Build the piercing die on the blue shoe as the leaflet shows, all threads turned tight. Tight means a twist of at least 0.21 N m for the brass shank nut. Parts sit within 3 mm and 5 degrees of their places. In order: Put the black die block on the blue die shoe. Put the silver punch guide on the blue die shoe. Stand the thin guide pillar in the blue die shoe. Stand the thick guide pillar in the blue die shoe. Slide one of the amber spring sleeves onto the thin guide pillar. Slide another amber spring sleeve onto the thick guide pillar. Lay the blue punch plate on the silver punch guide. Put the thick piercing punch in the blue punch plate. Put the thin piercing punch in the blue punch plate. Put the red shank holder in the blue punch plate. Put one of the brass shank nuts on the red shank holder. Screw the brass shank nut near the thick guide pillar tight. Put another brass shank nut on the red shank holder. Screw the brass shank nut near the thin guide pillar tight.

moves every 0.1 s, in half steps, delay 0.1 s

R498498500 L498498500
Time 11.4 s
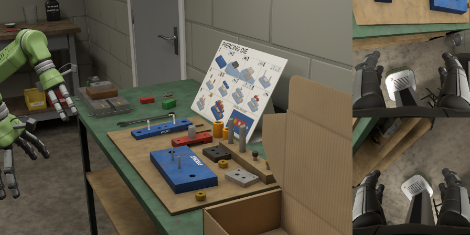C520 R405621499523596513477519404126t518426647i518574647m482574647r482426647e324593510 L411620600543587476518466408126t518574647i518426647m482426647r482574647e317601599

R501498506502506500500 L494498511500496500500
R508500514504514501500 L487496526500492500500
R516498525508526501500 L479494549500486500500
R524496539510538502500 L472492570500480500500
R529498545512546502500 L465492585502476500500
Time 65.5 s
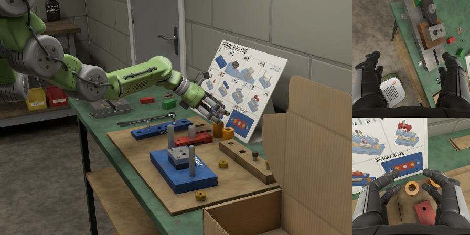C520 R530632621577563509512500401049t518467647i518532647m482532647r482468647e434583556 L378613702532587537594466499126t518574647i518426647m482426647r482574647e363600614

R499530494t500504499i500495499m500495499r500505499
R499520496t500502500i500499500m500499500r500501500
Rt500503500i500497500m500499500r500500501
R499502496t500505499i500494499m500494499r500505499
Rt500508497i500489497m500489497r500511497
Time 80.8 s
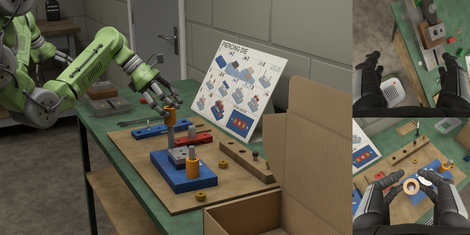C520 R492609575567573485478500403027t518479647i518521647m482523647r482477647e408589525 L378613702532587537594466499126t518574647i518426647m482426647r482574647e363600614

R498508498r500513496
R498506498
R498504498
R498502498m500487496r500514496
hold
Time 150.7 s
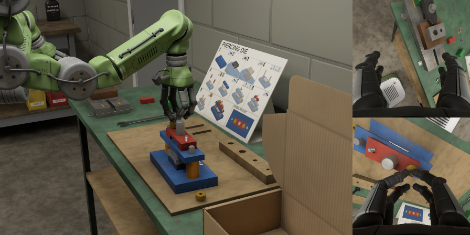C520 R496614571499600500422500562005t518489647i518510647m482510647r482490647e432574534 L379613702532587537594466499126t518574647i518426647m482426647r482574647e362602615

R482498501500398500500
R482498499500398500500i500500499
R484500497500398500500
R485500493500398500500
R486498489502398500500
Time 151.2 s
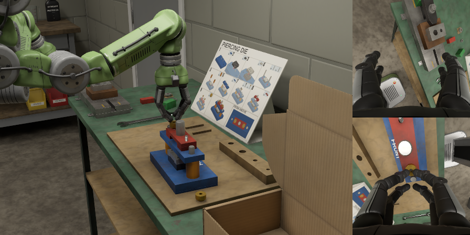C520 R491614572500600500404500473005t518490647i518511647m482510647r482490647e428570532 L378613702532587537594466499126t518574647i518426647m482426647r482574647e362602615

R488498488502398500500
R488500486500398498500e487496492
R491502484500400498500 Le500496498
R495506483500406500500
R498510489500448500500
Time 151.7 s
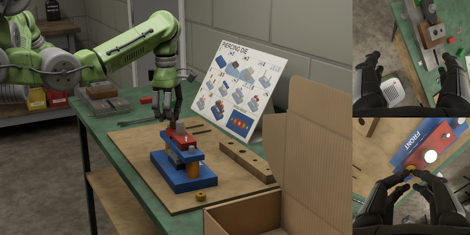C520 R488614569500600500468500405005t518490647i518511647m482510647r482490647e423567530 L378613702532587537594466499126t518574647i518426647m482426647r482574647e362602615

R498516498500500500500
R499518506500554502500
R502516511500598502500t500499500
R506516513499616504500
R510516512501620504500
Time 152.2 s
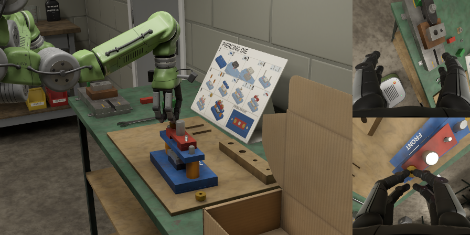C520 R489615569502600500454501411005t518490646i518511646m482510647r482490647e424568530 L378613702532587537594466499126t518574647i518426647m482426647r482574647e362601615

R513516508501620504500i500499501
R513516506501620504500
R516516503502620502500t501499501
R516516499502620502500t501499501
R515516494502620502500i500499502
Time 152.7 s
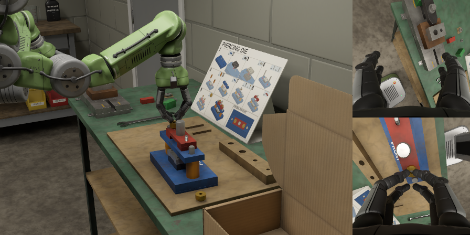C520 R493615571501600500400501501005t518490646i518511646m482510647r482490647e429573533 L378613702532587537594465499126t518574647i518426647m482426647r482574647e363601615

R514514492502612502500
R509506493502576502500t500499501
R503498496502528500500i500501502e500494498 Le500502500
R496496501502470500500i500502502
R489496506502424500500i500503501
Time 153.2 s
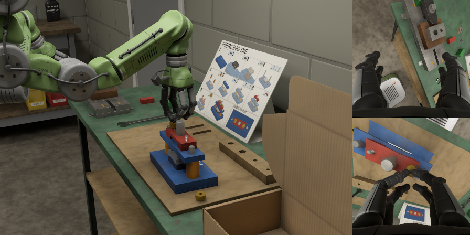C520 R496614570500600499428500570003t519489647i518508647m482510647r482490647e432575534 L378613702532587537594466499126t518574647i518426647m482426647r482574647e362602615

R483498505502404498500
R481498503500398498500t499501500
R482498499500398500500i500501499
R485498495500398500500i500500499
R485500493500398500500
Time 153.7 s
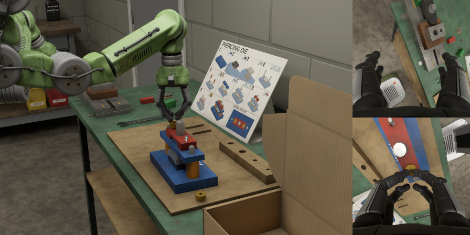C520 R492614572500600500400500492006t518489647i518511648m482510647r482490647e429571533 L378613702532587537594466499126t518574647i518426647m482426647r482574647e362602615

R485500491500398500500
R488500488502398500500
R488500486502400500500e488496490
R491502484500400500500e488490490 Le500504500
R495504483500406498500e488484490 Le500496498
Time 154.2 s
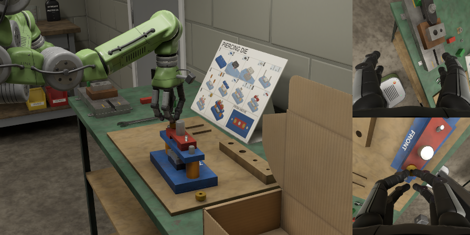C520 R489614570500600500450500413005t518490647i518511647m482510647r482490647e424567530 L378613702532587537594466499126t518574647i518426647m482426647r482574647e362602615

R498510489500448500500
R498516498500498500500
R499518506500554500500t501499500
R502516511500598502500
R508516514501616504500
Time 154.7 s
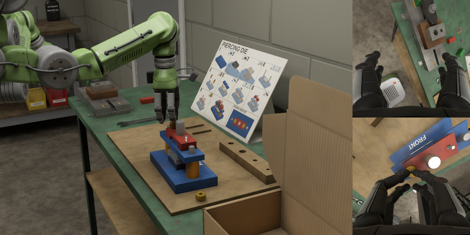C520 R488615569502600501474501403004t518490646i518511646m482510647r482490647e423566529 L378613702532587537594466499126t518574647i518426647m482426647r482574647e362601615

R510516512501620504500
R513516508501620504500
R515516507501620504500t500498501
R516516501501620504500
R514516498502620502500t500498501
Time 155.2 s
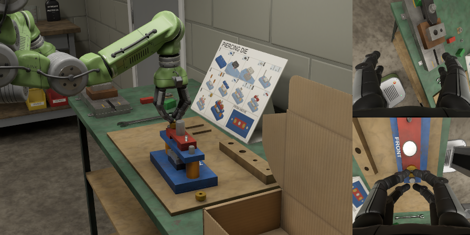C520 R492615571501600500402501479004t519490646i518511646m482510647r482490647e428571533 L378613702532587537594466499126t518574647i518426647m482426647r482574647e363601615

R515516494502620502500i500500502
R514516492502612502500t500498501
R507516493502570502500
R503516496502526500500
Rt500499501i500502502
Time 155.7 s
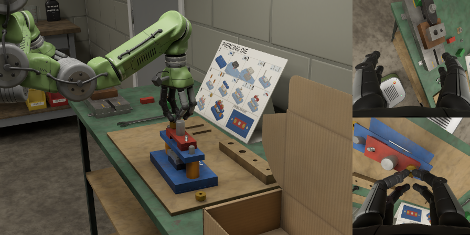C520 R496615571500600500426501567004t519489646i518509646m482510647r482490647e432575534 L378613702532587537594465499126t518574647i518426647m482426647r482574647e362601615

hold
Ri500503502
R500506498502508500500
R500496500502504500500i500504502
R495496503502466500500t500500501e492482497 Le502500500
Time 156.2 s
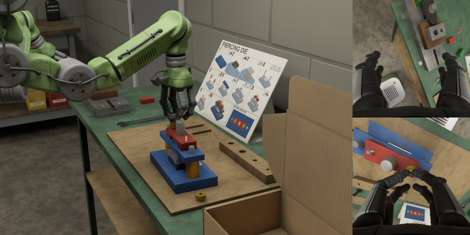C520 R496615570500600500429500571004t519489647i518509647m482510647r482490647e432575534 L378613702532587537594466499126t518574647i518426647m482426647r482574647e362601615

R489496506500424500500
R483498503500402500500t500501500i500501500
R482498501502398498500t500501499
R482498499502398498500i500499499
R484498497500400500500
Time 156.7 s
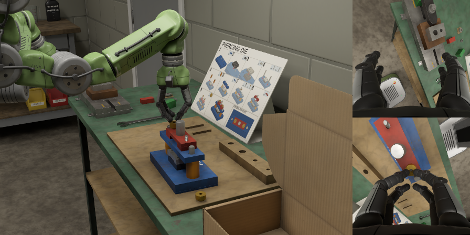C520 R492614572500600500400500501006t519489647i518512648m482510647r482490647e429571533 L378613702532587537594466499126t518574647i518426647m482426647r482574647e362601615

R485500493500400500500i500499499
R488500490500398500500
R488500488500398500500
R488500486500398500500
R491502484500398498500
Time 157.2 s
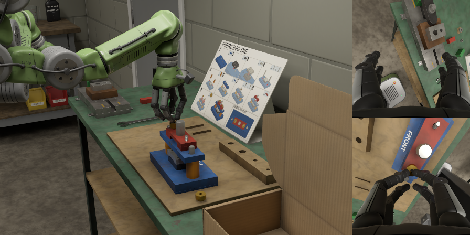C520 R489614570500600500442500418005t519490646i518510646m482510647r482490647e425567531 L378613702532587537594466499126t518574647i518426647m482426647r482574647e362601615

R493504485500406500500
R496510489500448500500
R498516498500500500500
R501516506500556500500
R504516511500596502500t500499501i500500501
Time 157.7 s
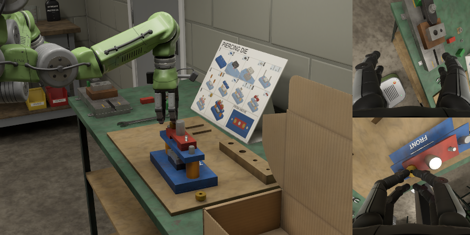C520 R488615568501600500482500402004t518490646i518511646m482510647r482490647e423565529 L378613702532587537594466499126t518574647i518426647m482426647r482574647e362601615

R508516512501614504500
R510516510501620504500
R513516508501622504500
R515516505502620502500e517518509
R514516500502620502500i500500502
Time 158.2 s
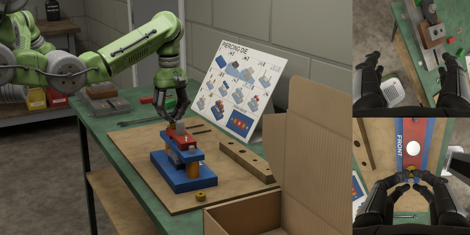C520 R492615572501600500405501468004t518490646i518511646m482510647r482490647e427570532 L378613702532587537594466499126t518574647i518426647m482426647r482574647e362601615

R514516498501620504500t500498502
R515516494501620504500
R514516492502612502500
R507506493502576500500
R501498496
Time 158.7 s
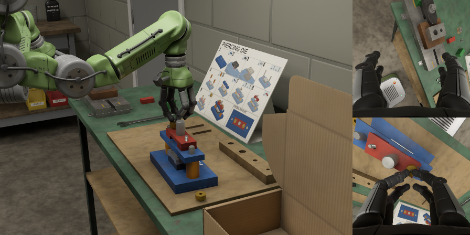C520 R496615571501600499425501566003t518490647i518509647m482510647r482490647e431573534 L378613702532587537594466499126t518574647i518426647m482426647r482574647e362601615

R495496503502472500500i500502501
R489498506502422500500
R483498503502402500500t500499500i500501500
R482498501500400500500t500500499i500500499
R482498499500398500500t500501499i500500499
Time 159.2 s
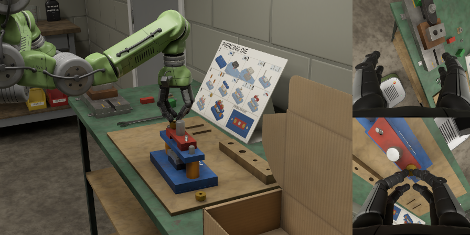C520 R494614572500600500402500521006t518488648i518511648m482510647r482490647e430571533 L378613702532587537594466499126t518574647i518426647m482426647r482574647e362601615

R484500497500398500500
R485500493500398500500
R485498491500398500500
R488498488502398498500
R488500486502398500500e488496490
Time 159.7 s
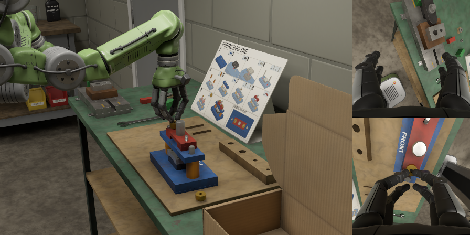C520 R490614571500600500427500431005t518489647i518510647m482510647r482490647e426567531 L378613702532587537594466499126t518574647i518426647m482426647r482574647e362601615

R491502484500398500500e491502492
R494506485500406500500e491496492
R498512489500448500500e493496495
R498516498500500500500e498506500
R501516506500554500500e503514505
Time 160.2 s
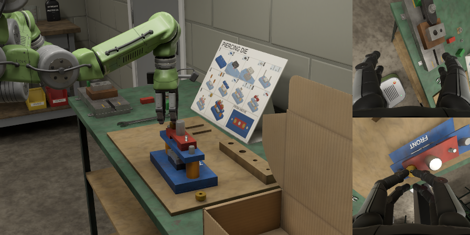C520 R488615568500600500489500401005t518489647i518510646m482510647r482490647e423566529 L378613702532587537594466499126t518574647i518426647m482426647r482574647e362601615

R504516511500596502500t500501499e511522508 Le499504504
R508514514499616504500
R512514512501620504500i500501502
R515514509502620502500
R515514505502620502500t501502500i500501503
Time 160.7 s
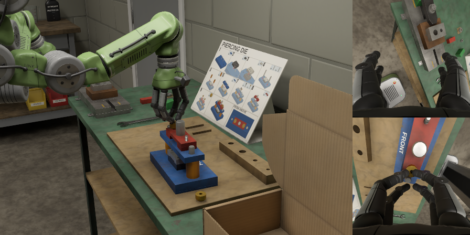C520 R490615571501600500415501448005t518489646i518510645m482510647r482490647e426570531 L378613702532587537594466499126t518574647i518426647m482426647r482574647e362601615

R516514501502620502500i500502503
R516516499502620502500
R515516494502620502500
R514514492502612500500t500503499i500503503
R509504493502576500500i500504503
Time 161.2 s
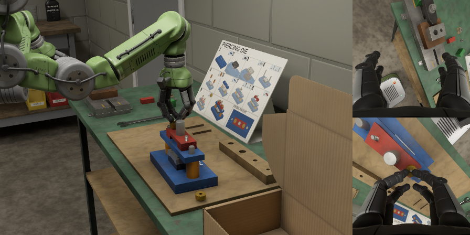C520 R495615571500600500415500553005t519488647i518509646m482510647r482490647e431574534 L378613702532587537594466499126t518574647i518426647m482426647r482574647e362601615

R503496496502528500500t500504499e500492498 Le500498500
R495494503500470500500t500504498i500505503
R489496506500424500500
R483498505502404498500t500499500
R479498503502398498500
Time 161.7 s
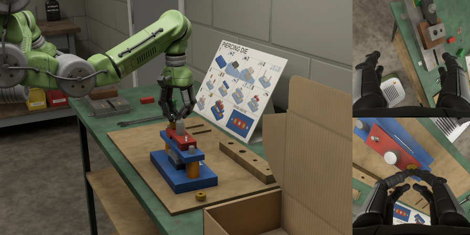C520 R495614572500600500408500539004t519492646i518512648m482510647r482490647e431573534 L379613702532587537594466499126t518574647i518426647m482426647r482574647e362601615

R482500499500398500500t500498501i500502500
R485500495500398500500i500500499
R485500491500398500500i500498498
R486500489500398500500
R488500488500398500500
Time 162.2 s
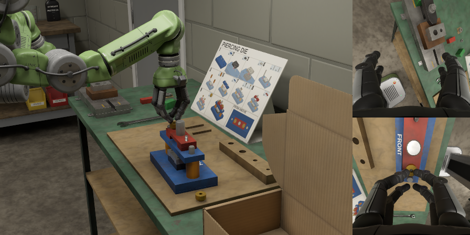C520 R490614571500600500416500446006t519490646i518512647m482510647r482490647e427569532 L378613702532587537594466499126t518574647i518426647m482426647r482574647e362601615

R490498486500398500500
R491500484500398498500
R493506485500406500500
R496512489500448500500
R500516498502500500500
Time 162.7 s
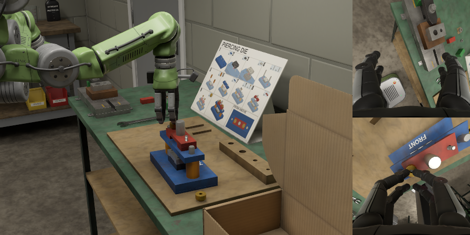C520 R488615568500600500489500401004t519490646i518510646m482510647r482490647e423565529 L378613702532587537594466499126t518574647i518426647m482426647r482574647e362601615

R501516506500556502500t499499500
R504516511500596502500
R508516514500616502500t500499501
R510516512501620504500
R513516508501620504500
